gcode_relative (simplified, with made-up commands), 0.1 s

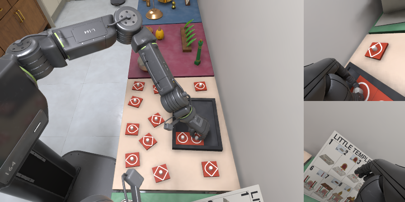R 556 -121 277, 0 0 -100, 100 0 0, 81, tips 13 -10 103, 18 89 104, 3 90 105, -11 90 102, -24 88 86. L 581 215 34, 1 0 -100, -98 18 -1, 4, tips 12 -27 105, 13 -50 107, 6 -37 53, -9 -36 47, -18 -35 43. Base. Camera 531 -122 703, -19 57 -80, 97 22 -7

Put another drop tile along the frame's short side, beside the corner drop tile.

T2 G91 G1 X2.6 Y-4.2 Z5.9 A0.0 B0.0 C-0.3 S8.2
T2 M100 (thumb) -0.1 2.1 -0.5
T2 M100 (index) -0.4 -2.0 -0.5
